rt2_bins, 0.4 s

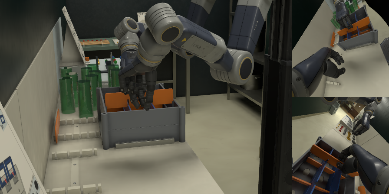R 436 69 148, 0 15 -99, -1 99 15, 0, tips 15 41 123, 23 55 125, 6 55 124, -10 42 56, -22 42 51. L 466 334 191, -1 0 -100, -43 90 0, 15, tips 15 -32 125, 24 -62 126, 7 -62 126, -10 -40 66, -22 -39 60. Base. Camera 609 1262 475, -15 -95 -27, -99 17 -3

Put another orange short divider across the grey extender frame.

0 128 128 125 128 128 128 255 128 128 128 128 128 128 128 128 128 128 128 128 128 128 128 128 128 128 128 128 128 216 128 128 128 128 128 128 128 128 128 128 128 128 128 128 128 128 128 128
